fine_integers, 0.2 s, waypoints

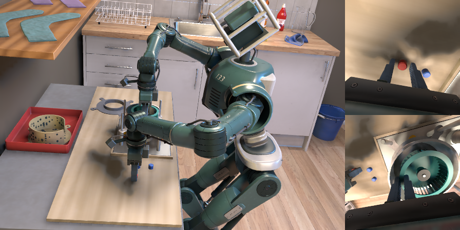R 391 80 150, -1 0 -100, 0 -100 0, 9. L 413 280 30, -1 0 -100, 0 -100 0, 36. Base. Camera 389 1326 800, -7 -89 -45, -99 3 9
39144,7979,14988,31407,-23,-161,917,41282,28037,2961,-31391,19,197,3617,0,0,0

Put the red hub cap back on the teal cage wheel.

39079,7982,14364,31371,-13,-47,0,41272,28036,2998,-31384,-51,125,3617,32,-37,7
